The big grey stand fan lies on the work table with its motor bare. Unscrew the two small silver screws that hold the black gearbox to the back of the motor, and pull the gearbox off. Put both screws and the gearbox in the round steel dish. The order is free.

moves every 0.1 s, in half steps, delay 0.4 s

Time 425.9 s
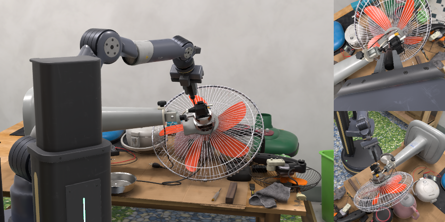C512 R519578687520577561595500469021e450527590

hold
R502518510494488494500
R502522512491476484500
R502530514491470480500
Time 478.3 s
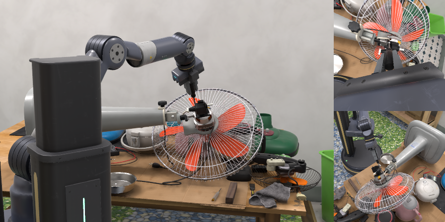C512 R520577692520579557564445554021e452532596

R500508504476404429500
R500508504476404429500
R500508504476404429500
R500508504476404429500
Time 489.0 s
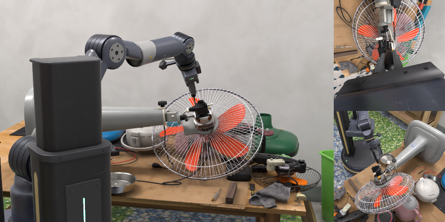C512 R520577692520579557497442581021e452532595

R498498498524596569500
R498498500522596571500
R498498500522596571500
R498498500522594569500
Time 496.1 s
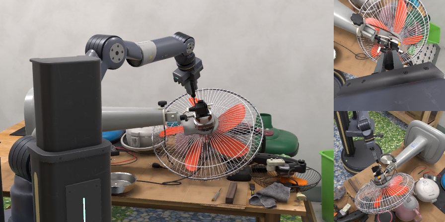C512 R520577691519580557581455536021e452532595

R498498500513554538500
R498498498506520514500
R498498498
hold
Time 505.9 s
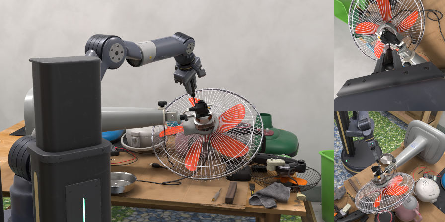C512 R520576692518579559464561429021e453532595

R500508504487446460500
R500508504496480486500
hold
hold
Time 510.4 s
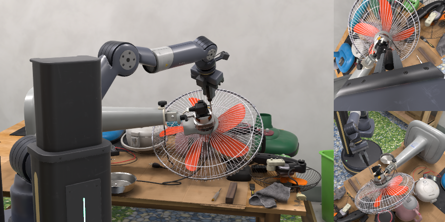C512 R536578681514578561579528445021e462536592

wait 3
R492500506496496498500
R486504514494494496500
R483506517494496496500
R488506514496498496500
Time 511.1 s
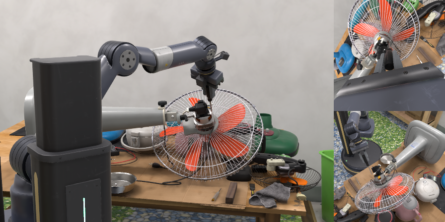C512 R535578681515578561578528445021e462536592

R492502508498498498500
hold
hold
R500496500
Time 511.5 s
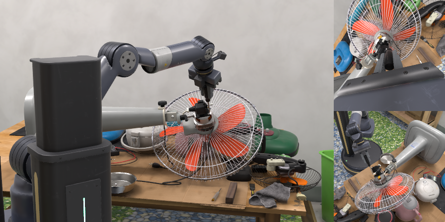C512 R533580684515580558581524446021e461537594

R500496502
R500496502
hold
hold
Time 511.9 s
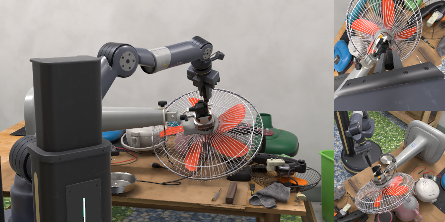C512 R533580685515580558581523446021e461537595

hold
hold
hold
hold
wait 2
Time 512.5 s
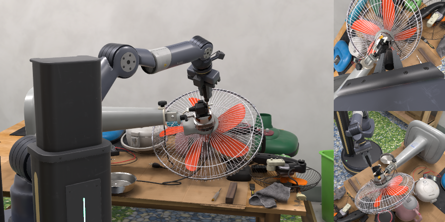C512 R533580685515580558581523446021e461538595

R500506504
R500512506
R500514508
R500516508
hold
R500516508498500502500
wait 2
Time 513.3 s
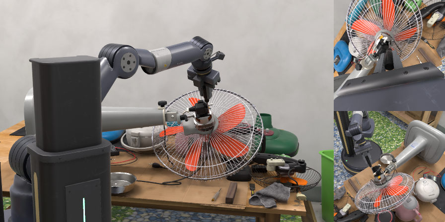C512 R533580686515580558581523447021e462538595

R500516510493472480500
R500516510487444460500
R500518510486432453500
R500522512487436456500
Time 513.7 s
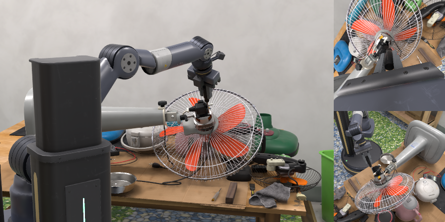C512 R533580686515580558581524446021e462539596

R498522512491458472500
hold
hold
hold
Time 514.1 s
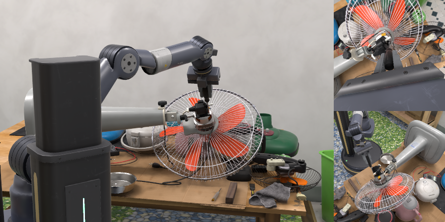C512 R533580686515580558599492485021e462539596

R500526514493468480500
R501528516487444464500
R499528516491458474500
R499530516496482490500
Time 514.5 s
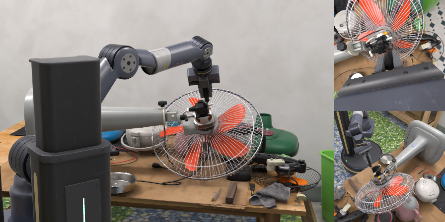C512 R533580686516580558599487491021e462539596

hold
hold
R499530516492476486500
R499532516491460474500
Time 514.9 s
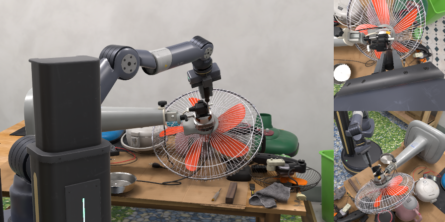C512 R533580686516580558594470516021e462539596

R499534516493470480500
hold
R499532516496492498500
hold
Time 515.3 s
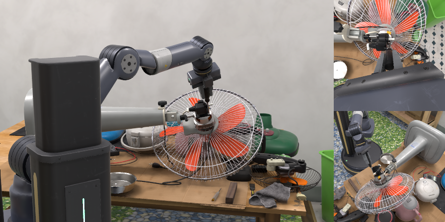C512 R533580686516580558588462528021e462539596

hold
hold
R499534518494484492500
R499536518490476486500
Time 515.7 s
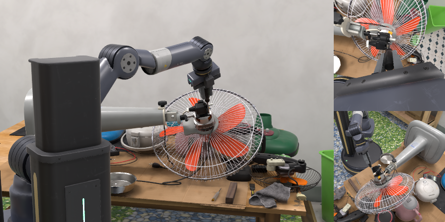C512 R534580685516580558586460532021e462539596

R497536518492480488500
hold
hold
R499536518
hold
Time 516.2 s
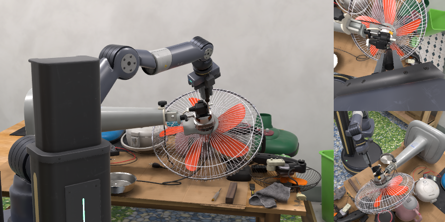C512 R534580686516580558580455540021e462539596

hold
R499538518492480490500
R497538518491468482500
R497538518492476486500
hold
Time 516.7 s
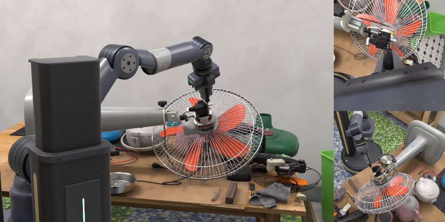C512 R533580685516580558579454541021e462539596

hold
R499536518492476488500
R499536518489458476500
R499536518487454470500
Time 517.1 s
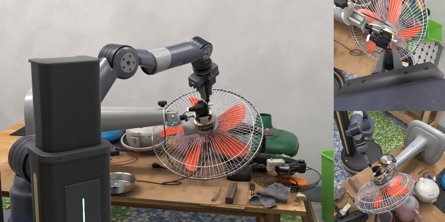C512 R533580686517580558569449551021e462539596

R497536518489456472500
R497538518493472484500
hold
hold
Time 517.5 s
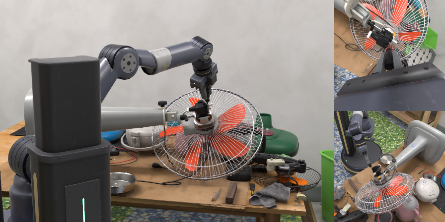C512 R534580686517580558548442566021e462539596

R499532516489460474500
R502526514482420445500
R502522510480406433500
R500518508480406433500
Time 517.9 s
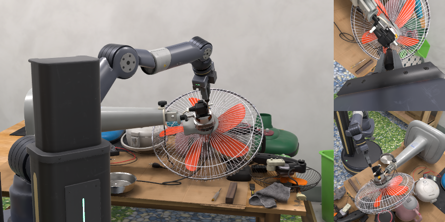C512 R533580686517579558535440572021e462539596

R500512506480406431500
R500508504480404429500
R500506504480404429500
R500506504480406429500
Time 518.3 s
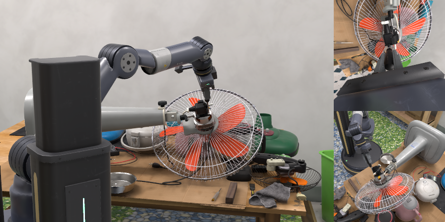C512 R533580686516579559458451577021e462538595

R500506504482406429500
R500506504480404429500
R500506504480404429500
R500506502482406429500
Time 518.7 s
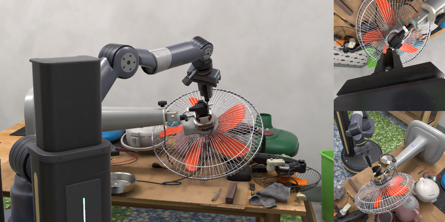C512 R533580686515579559404497528021e462538595

R500506502482404427500
R500506502482404427500
R500506502480406429500
R500506502480406429500
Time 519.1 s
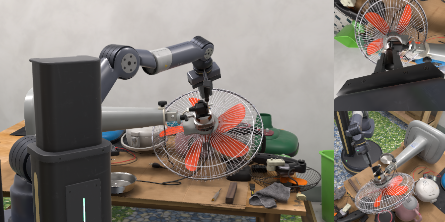C512 R533580686514579559421545459021e462539595

R500506502482404429500
R500506502484410433500
R500506502489442456500
hold
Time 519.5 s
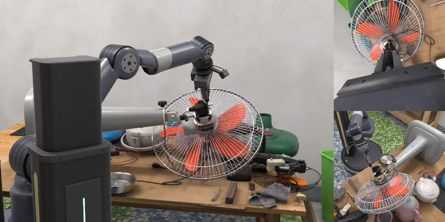C512 R533580686514580558497559420021e462539596

hold
hold
R500502498504502500500
R500502496508512508500
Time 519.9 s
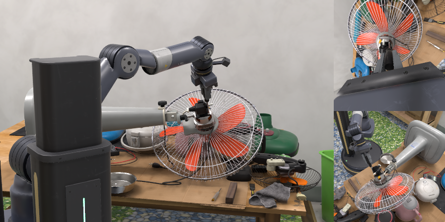C512 R533580686514580559548546425021e462539595

R500500496513544532500
R500498498516574559500
R498496500518588569500
R498498500518592571500
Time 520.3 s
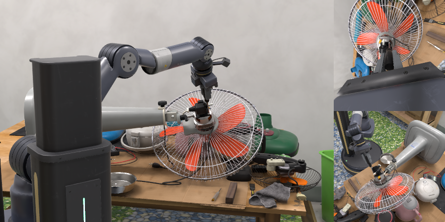C512 R533580685514578560544550425021e462537594

R498498500518592571500
R498498500518592573500
R498498500518592573500
R500498500518592571500
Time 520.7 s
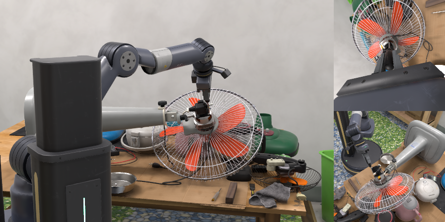C512 R533580685515578561468562429021e461537594

R500498500520594573500
R498498500520592573500
R498498498520594575500
R500498498518592573500
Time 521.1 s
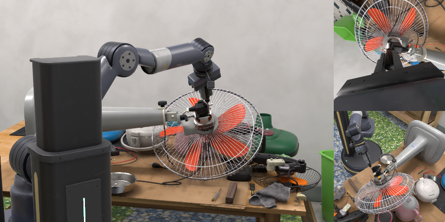C512 R534580685515578561407532482021e461537594

R500498498518592573500
R498500498518594573500
R498500498520594573500
R498498498520594573500
